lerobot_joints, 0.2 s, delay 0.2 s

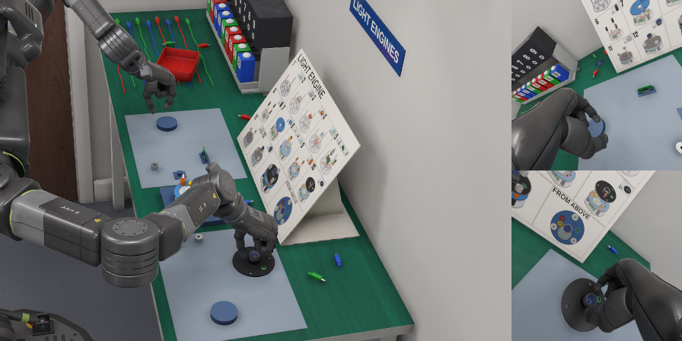R joints 114 50 -113 106 61 -59 69, 577 -229 33, 0 0 -100, 100 -4 0, 19, tips 15 23 124, 15 70 125, 7 44 72, -10 41 63, -22 40 56. L joints 141 58 -123 134 69 -79 96, 442 246 112, 0 0 -100, -94 -35 0, 11, tips 15 -28 124, 15 -66 125, 6 -43 74, -10 -40 66, -21 -39 59. Torso joints 180. Base. Camera 163 -1469 1246, 24 76 -60, 97 -25 8
{"right_j1.pos": 114.0, "right_j2.pos": 50.3, "right_j3.pos": -112.5, "right_j4.pos": 105.7, "right_j5.pos": 60.5, "right_j6.pos": -58.5, "right_j7.pos": 69.0, "right_grip.pos": 20, "right_thumb_x.pos": 15.0, "right_thumb_y.pos": 23.1, "right_thumb_z.pos": 123.9, "right_index_x.pos": 14.9, "right_index_y.pos": 70.4, "right_index_z.pos": 125.1, "right_middle_x.pos": 6.7, "right_middle_y.pos": 43.6, "right_middle_z.pos": 72.3, "right_ring_x.pos": -10.0, "right_ring_y.pos": 40.5, "right_ring_z.pos": 62.7, "right_little_x.pos": -22.0, "right_little_y.pos": 39.8, "right_little_z.pos": 56.0, "left_j1.pos": 140.8, "left_j2.pos": 57.7, "left_j3.pos": -123.5, "left_j4.pos": 133.6, "left_j5.pos": 69.4, "left_j6.pos": -79.5, "left_j7.pos": 96.1, "left_grip.pos": 12, "left_thumb_x.pos": 15.3, "left_thumb_y.pos": -28.4, "left_thumb_z.pos": 123.9, "left_index_x.pos": 15.1, "left_index_y.pos": -65.7, "left_index_z.pos": 125.3, "left_middle_x.pos": 6.3, "left_middle_y.pos": -43.3, "left_middle_z.pos": 74.3, "left_ring_x.pos": -9.9, "left_ring_y.pos": -40.0, "left_ring_z.pos": 66.1, "left_little_x.pos": -21.5, "left_little_y.pos": -39.1, "left_little_z.pos": 59.5, "t1.pos": 179.8, "forward.pos": 0.0, "left.pos": 0.0, "turn_left.pos": 0.0}

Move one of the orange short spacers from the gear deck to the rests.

{"right_j1.pos": 118.9, "right_j2.pos": 44.9, "right_j3.pos": -110.0, "right_j4.pos": 112.3, "right_j5.pos": 63.0, "right_j6.pos": -71.1, "right_j7.pos": 82.7, "right_grip.pos": 20, "right_thumb_x.pos": 15.2, "right_thumb_y.pos": 23.1, "right_thumb_z.pos": 124.0, "right_index_x.pos": 15.2, "right_index_y.pos": 69.9, "right_index_z.pos": 125.1, "right_middle_x.pos": 6.7, "right_middle_y.pos": 43.4, "right_middle_z.pos": 73.7, "right_ring_x.pos": -10.0, "right_ring_y.pos": 40.5, "right_ring_z.pos": 65.8, "right_little_x.pos": -21.6, "right_little_y.pos": 39.7, "right_little_z.pos": 59.1, "left_j1.pos": 140.3, "left_j2.pos": 57.6, "left_j3.pos": -123.7, "left_j4.pos": 133.5, "left_j5.pos": 69.1, "left_j6.pos": -79.3, "left_j7.pos": 96.2, "left_grip.pos": 12, "left_thumb_x.pos": 15.4, "left_thumb_y.pos": -28.2, "left_thumb_z.pos": 124.0, "left_index_x.pos": 14.8, "left_index_y.pos": -65.2, "left_index_z.pos": 125.2, "left_middle_x.pos": 6.2, "left_middle_y.pos": -43.3, "left_middle_z.pos": 73.9, "left_ring_x.pos": -9.9, "left_ring_y.pos": -40.0, "left_ring_z.pos": 65.9, "left_little_x.pos": -21.0, "left_little_y.pos": -39.1, "left_little_z.pos": 59.3, "t1.pos": 181.5, "forward.pos": 0.0, "left.pos": -0.1, "turn_left.pos": 0.0}
